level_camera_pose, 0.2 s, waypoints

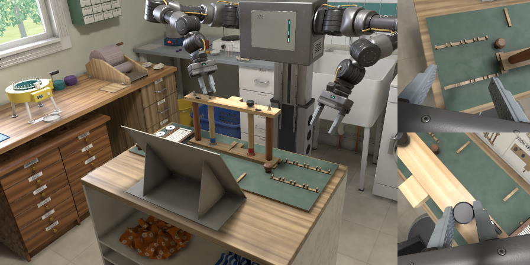R 0 547 1432, 22 85 -49, -91 0 -42, 28. L 393 617 1180, -47 85 -26, -49 -1 87, 78. Base. Camera 826, -4 46 89, 100 8 0
R500637608522585451409500458028 L598654545453585474451499587078 B500500500

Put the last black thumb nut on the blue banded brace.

R500637608522585451409500458000
